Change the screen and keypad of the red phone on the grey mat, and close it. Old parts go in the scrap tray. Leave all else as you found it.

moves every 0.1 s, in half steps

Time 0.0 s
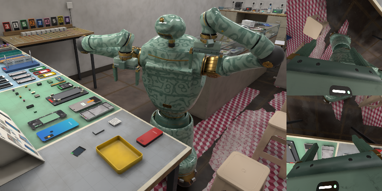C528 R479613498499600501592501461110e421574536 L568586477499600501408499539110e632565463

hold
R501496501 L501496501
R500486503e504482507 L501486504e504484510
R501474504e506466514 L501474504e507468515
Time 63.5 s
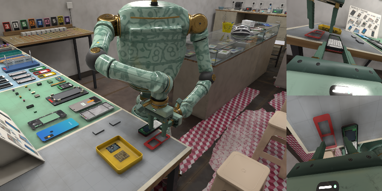C528 R516634424499600501427499569058e454569460 L515642444431498428428499569050e595622539

R502500455499500499500
R501506476
R501508490
R500506497
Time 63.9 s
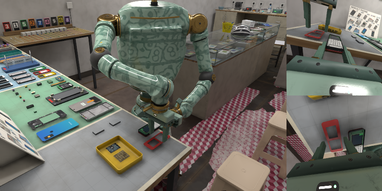C528 R517635419500600500427500569058e458569460 L515642444431498428428499569050e595622539

hold
hold
R501500501
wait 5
R497506500
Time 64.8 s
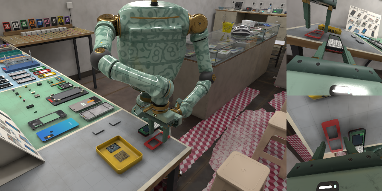C528 R517636419500600500427500569058e458569460 L515642444431498428428499569050e595622539

R496514499
R497514497
R499510499
R500506500499502501500
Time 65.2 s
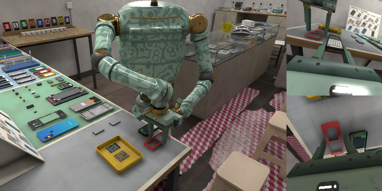C528 R516638419500600500427500569058e459571460 L515642444431498428428499569050e595622539

R499504499
R500502500500500500500
hold
hold
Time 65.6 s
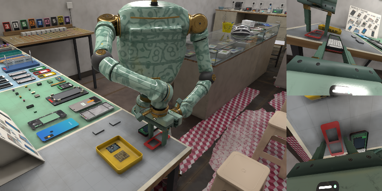C528 R516639419500600500428500569058e459571460 L515642444431498428428499569050e595622539

R500498500500500500490
hold
hold
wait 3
R499490501
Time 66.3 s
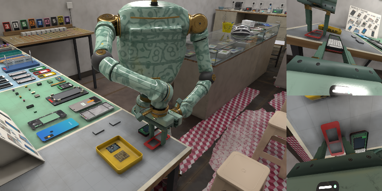C528 R516639419500600500428500569050e459571460 L515642444431498428428499569050e595622539

R499478504
R495470517
R491470535
R482482564
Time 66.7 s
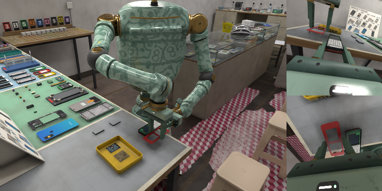C528 R515634421500600500428500569050e454569460 L515642444431498428428499569050e595622539

R478494582
R478500577
R484502560
R489508534
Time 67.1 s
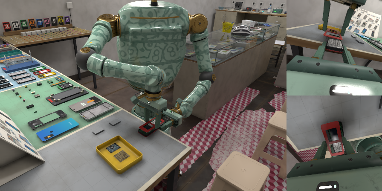C528 R511633438500600499428500569050e443570461 L515642444431498428428499569050e595622539

R496514513
R500512503
hold
R499502501
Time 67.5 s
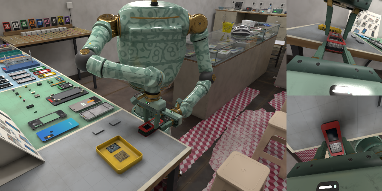C528 R510635440500600500428500569050e442571461 L515642444431498428428499569050e595622539

hold
hold
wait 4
R500502500
R500506500
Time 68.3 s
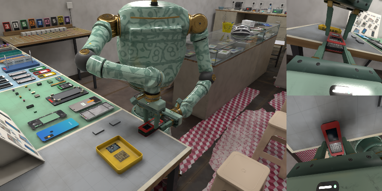C528 R510636440500600500428500569050e442571461 L515642444431498428428499569050e595622539

R500508503
R500506503
R500504500
R499504499
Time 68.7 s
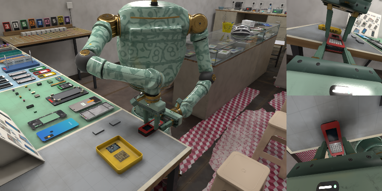C528 R510637440500600500428500569050e442572462 L515642444431498428428499569050e595622539

hold
hold
R500502500
hold
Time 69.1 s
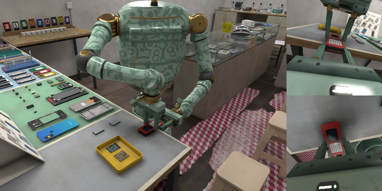C528 R510638440500600500428500569050e442572462 L515642444431498428428499569050e596622539

hold
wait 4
R500500500500500500506
hold
hold
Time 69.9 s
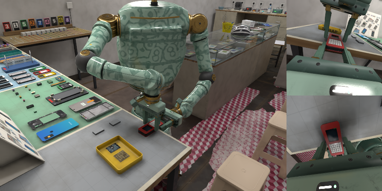C528 R510638440499600500428500569056e442572462 L515642444431498428428499569050e595622539

hold
R499496501
R499492501
R500490500500498500500
hold
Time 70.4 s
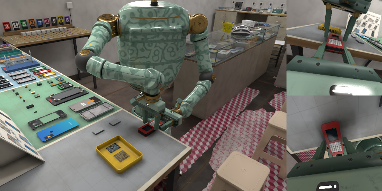C528 R510636440500600500427500569056e442572461 L515642444431498428428499569050e595622539

hold
R500500503500500500482
hold
R500500500
